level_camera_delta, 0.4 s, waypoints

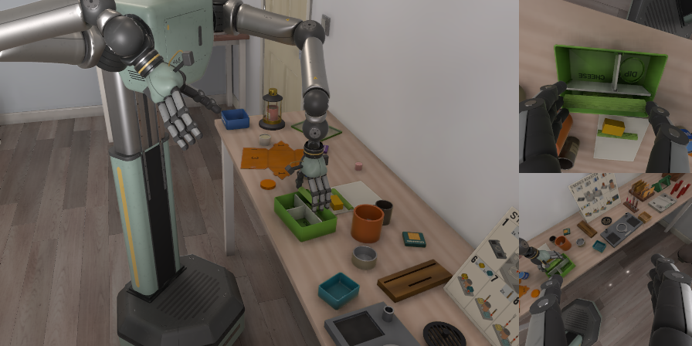R -117 409 911, 66 73 -15, -27 5 -96, 126, tips 0 -75 145, 23 74 147, 0 74 147, -23 74 147. L 170 800 1230, 0 100 0, -43 0 90, 120, tips 0 69 145, 23 -64 147, 0 -68 145, -23 -65 147. Base. Camera 903, 1 51 86, 100 -1 0

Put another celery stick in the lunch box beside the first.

R500500501500500500500 L500506500500500500485t500498501i500499500m500507502r500499500 B500500500
